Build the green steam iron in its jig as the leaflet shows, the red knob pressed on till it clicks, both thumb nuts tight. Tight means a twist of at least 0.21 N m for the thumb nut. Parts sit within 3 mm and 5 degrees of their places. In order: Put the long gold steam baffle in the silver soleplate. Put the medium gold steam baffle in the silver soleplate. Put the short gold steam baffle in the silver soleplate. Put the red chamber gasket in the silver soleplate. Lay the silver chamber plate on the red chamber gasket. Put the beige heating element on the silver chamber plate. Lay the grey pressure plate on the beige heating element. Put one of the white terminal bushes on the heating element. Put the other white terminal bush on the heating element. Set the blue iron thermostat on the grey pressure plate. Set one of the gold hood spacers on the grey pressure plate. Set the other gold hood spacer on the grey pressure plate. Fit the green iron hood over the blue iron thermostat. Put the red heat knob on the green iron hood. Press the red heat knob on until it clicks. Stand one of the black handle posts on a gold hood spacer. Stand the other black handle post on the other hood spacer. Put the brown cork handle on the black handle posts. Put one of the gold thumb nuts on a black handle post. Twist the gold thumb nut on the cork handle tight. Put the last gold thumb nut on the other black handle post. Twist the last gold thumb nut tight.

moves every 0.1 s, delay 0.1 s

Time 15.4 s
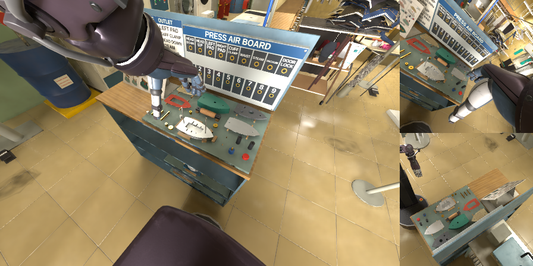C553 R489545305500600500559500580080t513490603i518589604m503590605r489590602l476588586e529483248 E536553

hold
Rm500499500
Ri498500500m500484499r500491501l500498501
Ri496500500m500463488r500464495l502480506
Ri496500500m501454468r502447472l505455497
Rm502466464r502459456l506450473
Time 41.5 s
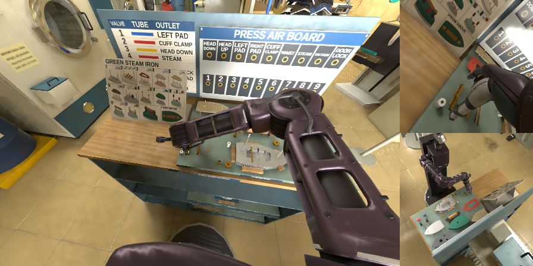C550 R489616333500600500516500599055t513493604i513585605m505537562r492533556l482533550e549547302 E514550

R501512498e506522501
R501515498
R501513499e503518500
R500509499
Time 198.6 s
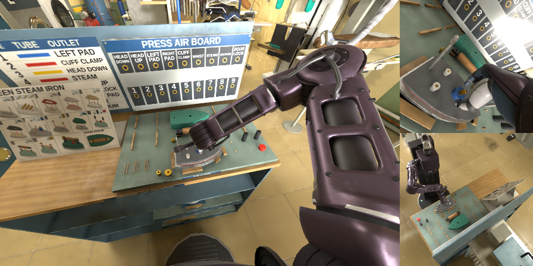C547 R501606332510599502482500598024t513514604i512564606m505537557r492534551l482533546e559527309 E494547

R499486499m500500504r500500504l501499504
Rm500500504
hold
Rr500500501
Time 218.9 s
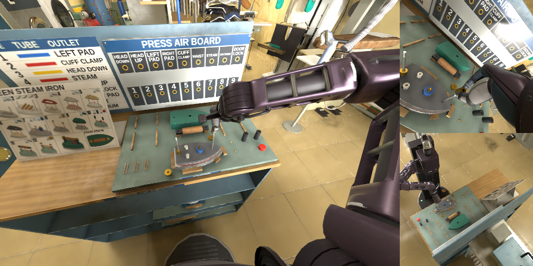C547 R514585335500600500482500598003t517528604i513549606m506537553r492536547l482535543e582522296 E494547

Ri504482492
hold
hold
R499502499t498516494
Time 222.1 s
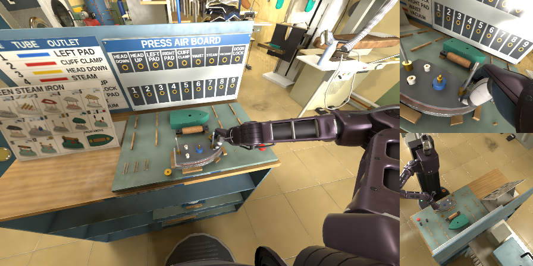C547 R515611335463593493482500598007t510525604i516551606m506537553r492536547l482535543e595547293 E494547

R499483499t502494500i499507500m500500505r500497503l501498502
R498474499501500498500t501497500i497505500m500499506r500498505l500498504
R498470499501500494500t501500500m500500505r500499503l500499503
R497471499502500490500m500500504r500500502
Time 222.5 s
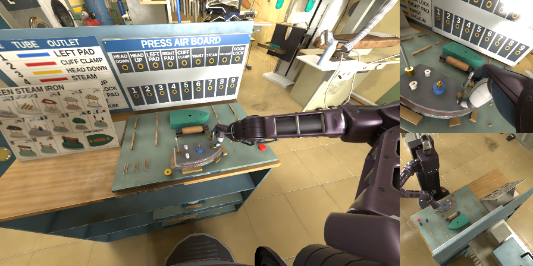C547 R515602335466594494482500598015t512520604i513558606m506536559r492534551l482533546e595541293 E494547

R496477499502500486500r500500502l501500501e485471507
R496482498503500483500l500500501e479471510
R496484499503500482500m499500501r500500502l500500501e477471510
R496482499503500483500r500500502l500500501
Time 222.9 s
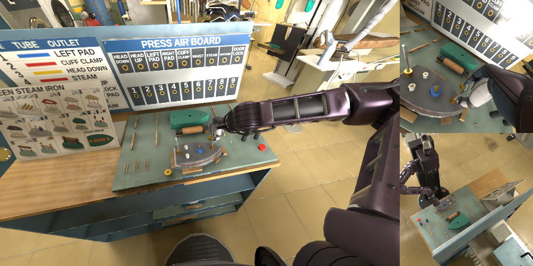C547 R514595335486599498482500598014t512521604i513559606m505537562r492534553l482533548e587531296 E494547

R497478499502500486500l500500501
R498475498502500490500r500500502l500500501
R498474499l500500501
R499480499l501500501
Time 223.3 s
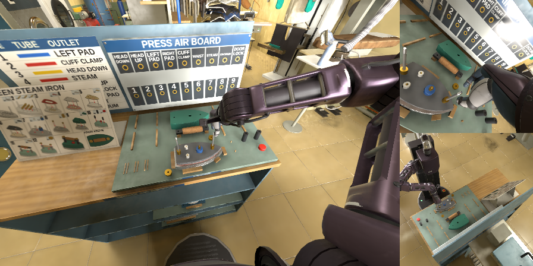C547 R514586335500600500482500598014t512521604i513559606m505537562r492534556l482533549e582522296 E494547

R499489499
hold
hold
hold
Rt500498501i499502500m500500501
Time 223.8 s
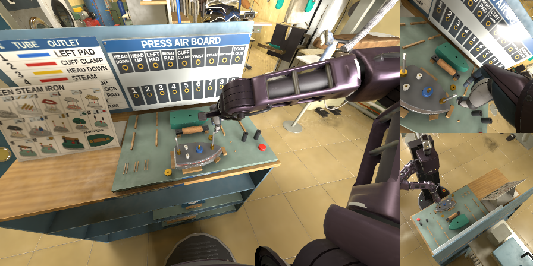C547 R514583335500600500482500598014t512521604i513559606m505537562r492534556l482533550e582521295 E494547

Rt500487502i499516499m500502507r500500503l500500502
Rt500468498i500533495m499522530r498507524l500499513
Rt499459490i503542487m498555533r495536540l497516534
Rt499464484i503533485m499567517r495568529l493552532
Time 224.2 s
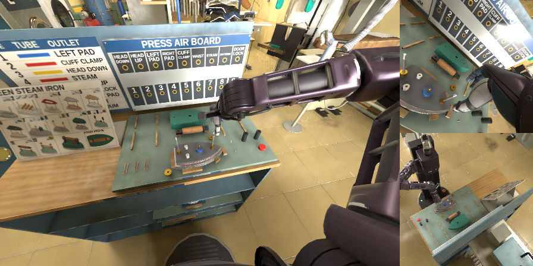C547 R514583335500600500482500598071t512491603i513591601m504559593r490542583l482533567e582521295 E494547

Ri503519489m500548500r498564508l490570506
Rt501490492i503508495m500522494r503540491l495551488
Rm500509496r503517491l499523483
Rt501498497l501508491
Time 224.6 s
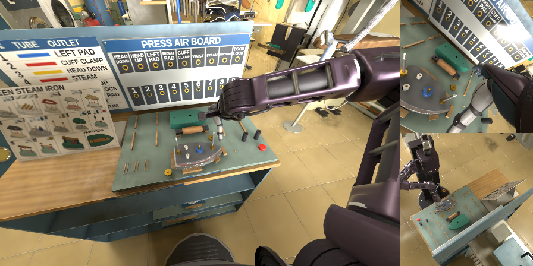C547 R514583335500600500482500598080t512470590i517610590m503608593r489608589l474601574e582521295 E494547

R495502505t501501501i500498501m500500501r501500501l501502498
R488508516t500507505i500495503m500497502
R479514528t500503503i500497502m500499501r500498502
R471519538501500500500t500510506i500494504m500497501e466509524
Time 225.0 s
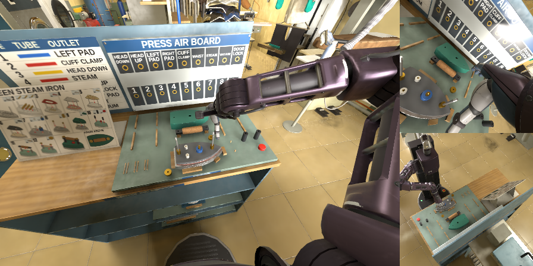C547 R510586341500600500482500598080t513473593i517606592m503608593r490608590l475604572e577522300 E494547

R467521544t500501500i501500500m500499500
R466523546502500500500t500497498i500502499m500501500
R466523545m500501500
R466523546502501501500t500496498
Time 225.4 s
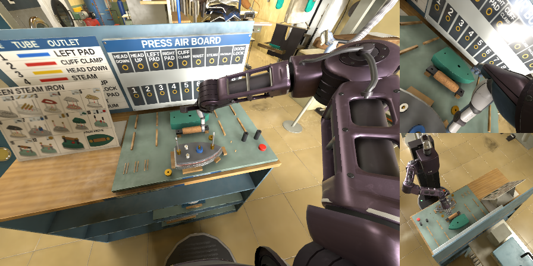C547 R498595358500600501482499598080t513473593i518607592m503608593r490608590l475603572e561528309 E494547

R466522546502501501500
R466522545503500501500
R466522545
R468521543503500500500
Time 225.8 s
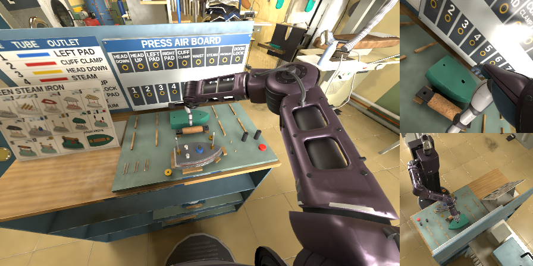C547 R485604376500600502482498598080t513471592i517607592m503608593r490608590l475603572e543540315 E494547

R473520535
R482518523
R491513511
hold
